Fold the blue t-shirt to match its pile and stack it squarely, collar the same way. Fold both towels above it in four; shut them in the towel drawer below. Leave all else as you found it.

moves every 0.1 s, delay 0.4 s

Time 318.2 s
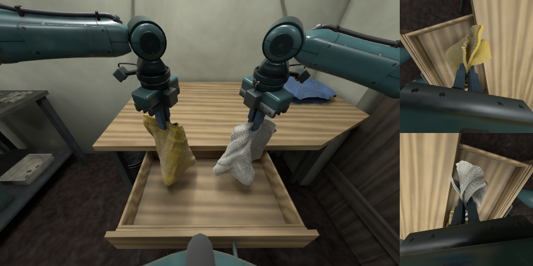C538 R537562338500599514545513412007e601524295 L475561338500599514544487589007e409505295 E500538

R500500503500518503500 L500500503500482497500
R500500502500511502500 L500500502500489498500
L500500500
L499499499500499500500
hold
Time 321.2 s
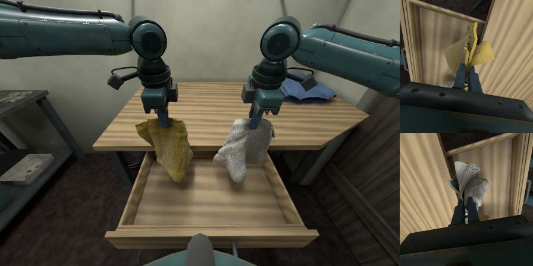C538 R537562339500599514501514401007e600524296 L475560340500599514499486599007e410503294 E500538

hold
hold
hold
hold
hold
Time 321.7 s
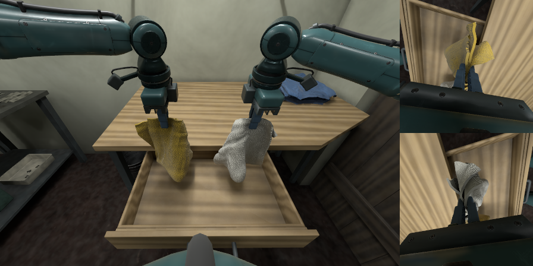C538 R537562339500599514501514401007e600524296 L475560340500599514499486599007e410503294 E500538

hold
R492500497500497500500 L492497499500504501500
R485500494499494499500e492495504 L483495498499509501500
R481499492499492499500 L479493497499511501500
R482499492499493499500 L479493497499512501500e484500490
R482500492499493499500 L480493497499512502500
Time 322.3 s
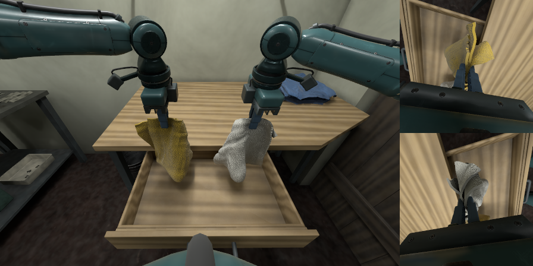C538 R537562339500599514501514401007e600524296 L475560340500599514499486599007e410503294 E500538

R482500493499492499500 L479494497499512502500
R481500493498492500500 L479494497499512502500
R481500493498492500500 L480494497499512502500
R482499493499492499500 L480494497499512501500
R482499493499492499500 L479494497499512501500
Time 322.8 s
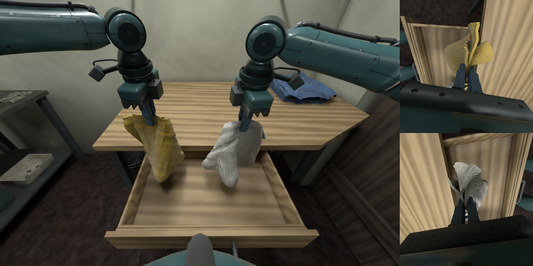C538 R528561336500599512513512402007e595522299 L465557338500599513519487597007e402503290 E500538

R482499492499492499500 L479493497499512502500
R482501493499492499500 L481493498499512502500
R483503493498492500500 L487495498499509501500
R484505493498491500500 L492498498499506501500
R485505493499491500500 L495499497499505501500
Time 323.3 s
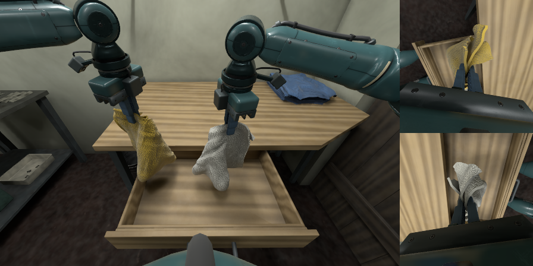C538 R518561332500599510528510404007e587521302 L454554337500599511540489591007e394506285 E500538

R485505493499491499500 L495499497499505501500
R485506493498491499500 L495499497500505500500
R485506493498491499500 L496499498500505500500
R485506493499491500500 L496498498499505500500
R485506493499491500500 L495498498499505501500
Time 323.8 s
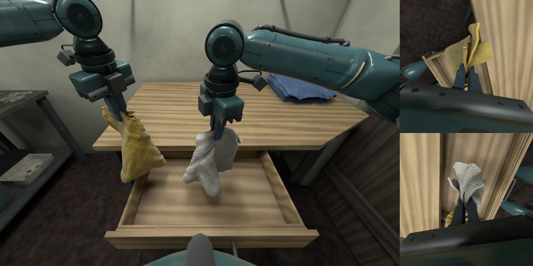C538 R510563329499600508542507409007e581522305 L447552336499600510553492584007e390507282 E500538

R485506493498491500500 L495499498499505501500e497498496
R485506494498492499500 L496499498500505500500
R489508495498493500500 L498499498500503500500
R494510496499495500500
R497511497499496500500
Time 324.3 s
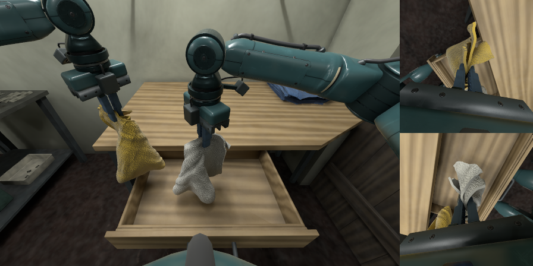C538 R501566325500600505556504417007e574523308 L445552334500600509560493579007e389508281 E500538

R496512497498496500500
R496512497498495500500e497503501
R497511497499495500500
R501510497499496501500
R505511498499496501500
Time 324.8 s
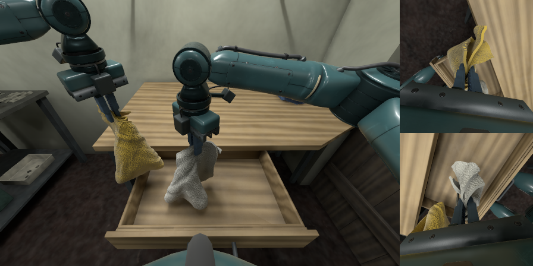C538 R497571322500600502564502423007e569526309 L444551334500600509564493577007e388508280 E500538

R508511499500496501500
R508510499500496502500
R508510499500495502500
R509510499500495502500
R511510499500495502500
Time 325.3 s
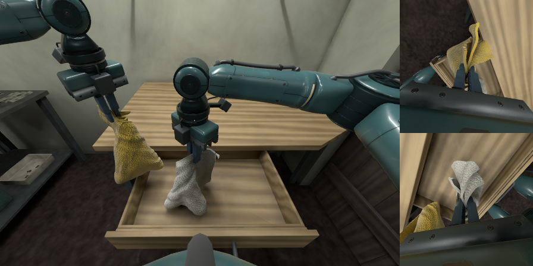C538 R496577321499600500570501429007e570529309 L444551334500600509564493577007e388508280 E500538

R514510499500495502500
R516510499500494502500
R517509498500493502500
R517509499500494502500
R516509499501494502500
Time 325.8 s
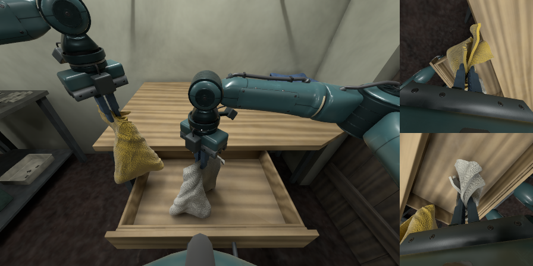C538 R501582321495600500575503434007e577533308 L444551334500600509564493577007e388508280 E500538

R516510499501494502500
R515509498500494502500
R510506499500496502500
hold
hold
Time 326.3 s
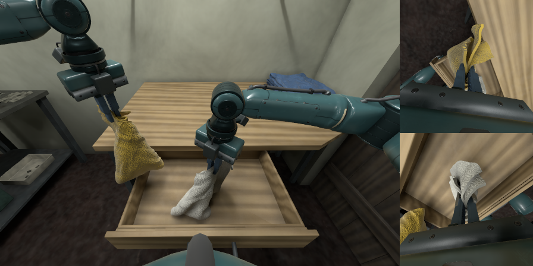C538 R510588320492600500582507443007e587537305 L444551334500600509564493577007e388508280 E500538

hold
hold
hold
hold
hold
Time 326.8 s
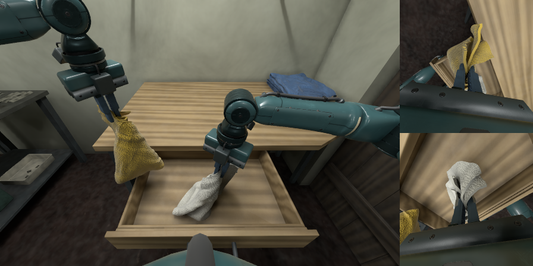C538 R514590319489599500584509447007e592539303 L444551334500600509564493577007e388508280 E500538

hold
hold
hold
hold
hold
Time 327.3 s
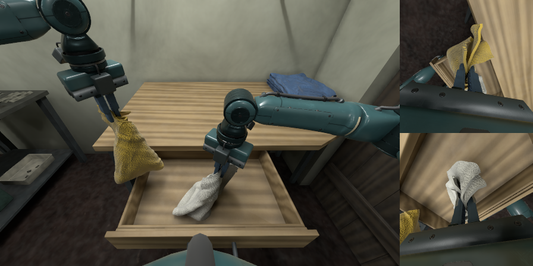C538 R514590319489599500584509447007e592539303 L444551334500600509564493577007e388508280 E500538

R508501500500497501500
R517502500501494502500
R521503500501492502500
R521503500501492502500
R520502500501492502500
R521502500501492503500
R521502500501493503500
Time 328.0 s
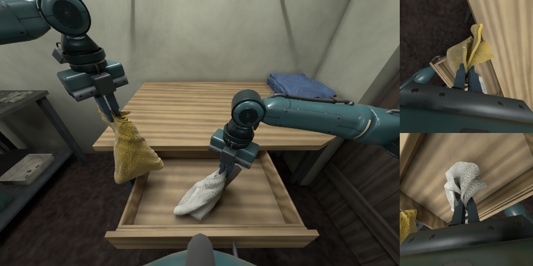C538 R518591319488599500587511452007e596540301 L444551334500600509564493577007e388508280 E500538

R520503500501493502500e519500484
R519506500501492502500
R518508500501492502500
R518510500501493502500
R517510499502493502500
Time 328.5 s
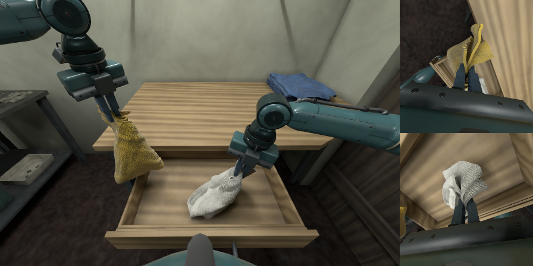C538 R529592319483599500592516464007e607542293 L444551334500600509564493577007e388508280 E500538

R517509499502493503500
R517509500501493503500
R518510500501493502500
R517510500502493502500
R514511499502494502500
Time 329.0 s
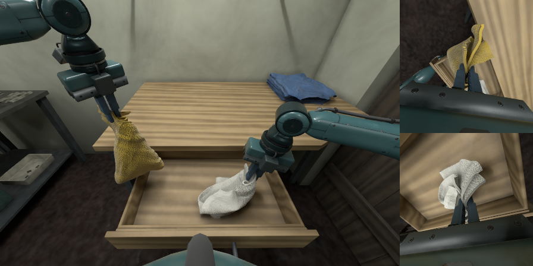C538 R539597319479598500595520477007e615544284 L444552334500600509564493577007e388508280 E500538

R511512500501495502500
R510513500501495502500
R509513500501496502500
R509513499501496502500
R509512500501496502500
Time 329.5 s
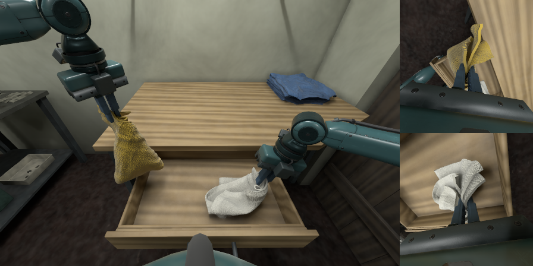C538 R547602319475597500596525488007e621546276 L444552334500600509564493577007e388508280 E500538

R510512500501496502500
R509512500501496502500
R506508500501497501500
hold
hold
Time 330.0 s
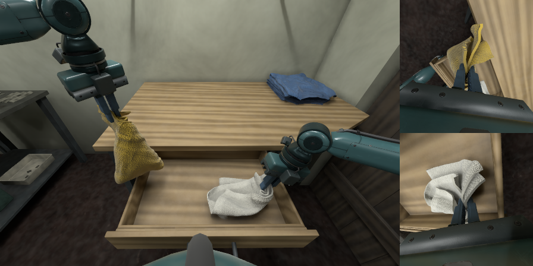C538 R552609319472596500596528496007e624548271 L444552334500600509564493577007e388508280 E500538

hold
hold
hold
hold
hold
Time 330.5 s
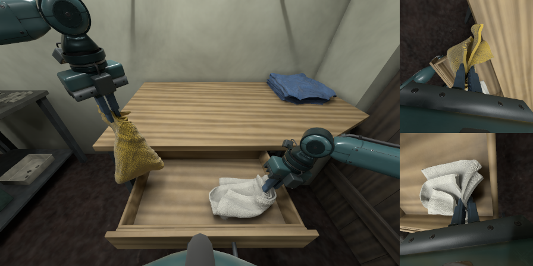C538 R554612319471596500596529499007e625549269 L444552334500600509564493577007e388508280 E500538

hold
R501505499500499500500
R502511499
R502514499500498500500
R502514500
R501512500501499500500
R500510500
R498508500
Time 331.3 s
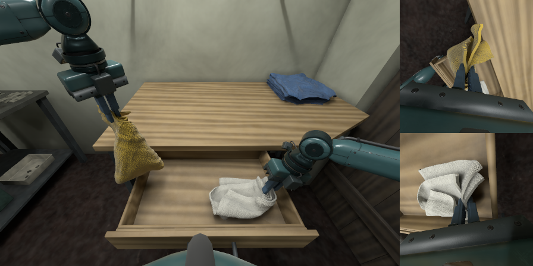C538 R555615319471596500596529499007e625550269 L444552334500600509564493577007e388508280 E500538

R498508500500500499500
R498508500e497501505
R498508500500500499505e498498505
R498505500e498501503
R497501500500500500504e499500502
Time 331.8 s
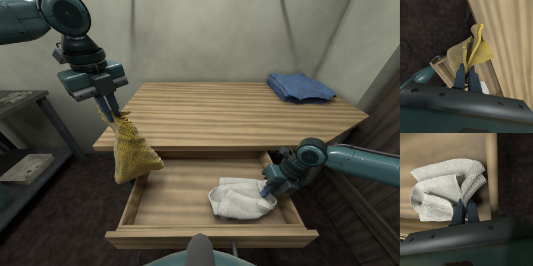C538 R555620319471596500596529501007e624552269 L444552334500600509564493577007e388508280 E500538

R497499500e499500502
R497499500500500500508
R496499500
R497499500
R498499500
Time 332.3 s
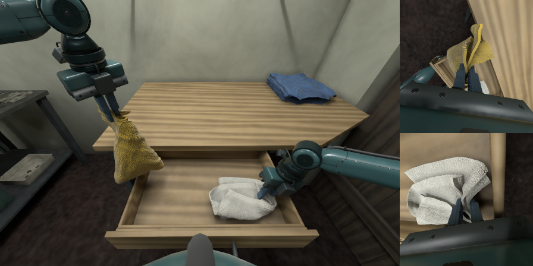C538 R554623319472596500596528501016e623552271 L444551334500600509564493577007e388508280 E500538

hold
hold
hold
R501492500500500498500
R503483500500499496500
R503478500500499495500
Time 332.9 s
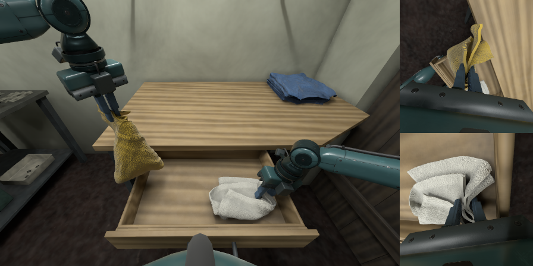C538 R552622319473596500596527500024e623552272 L444551334500600509564493577007e388508280 E500538

R503479500500500495503
R503479500500500495500
R502479501500500495505
R494480502500500495500
R485482502500500495500
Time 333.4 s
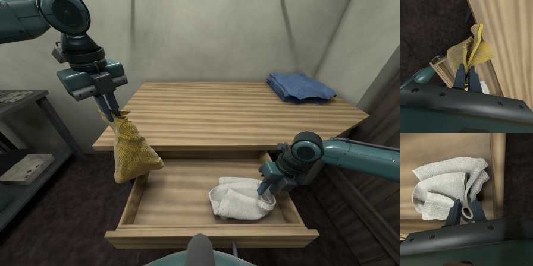C538 R553615319478597500597522501024e623550272 L444551334500600509564493577007e388508280 E500538

R480483503500500495500
R479483503500500494504
R480482503500500494500
R481483502500500495500
R488489502500500497500
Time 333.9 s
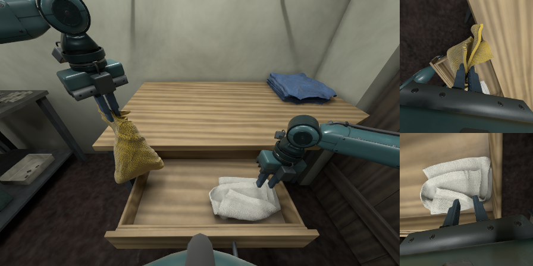C538 R550605319487599500599513501029e620546277 L444551334500600509564493577007e388508280 E500538

hold
hold
hold
R497505500500492500500
R494510500501485500500e496500504
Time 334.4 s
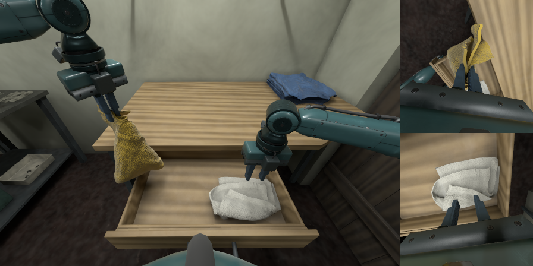C538 R541597321495600500600505501033e612543288 L444551334500600509564493577007e388508280 E500538

R492512499501482499500
R493510499501481499500
R493511500500481499500
R493511500500481499500
R493511499501482499500
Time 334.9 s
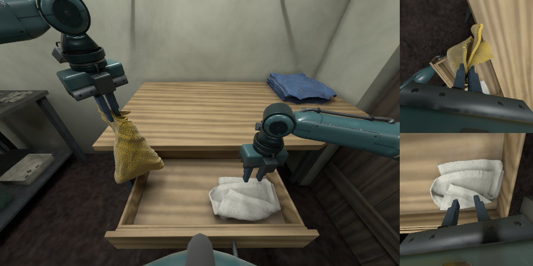C538 R540600321495600500599505515033e610544289 L444551334500600509564493577007e388508280 E500538

R493511500501482500500
R493511500500481500500
R492511500500481499500
R492511499501482499500
R493511500501482499500
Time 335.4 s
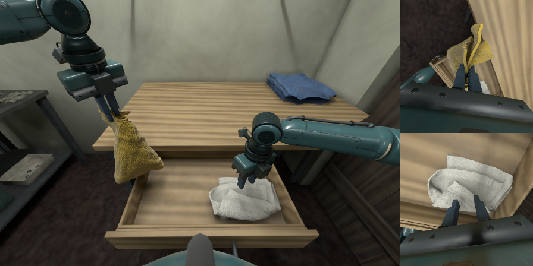C538 R536606320497600499588503547033e607546292 L444551334500600509564493577007e388508280 E500538

R493511500501482500500
R493511500501482500500
R493511500500481499500
R493510500500482499500e492499506
R496506500501489500500e495500503
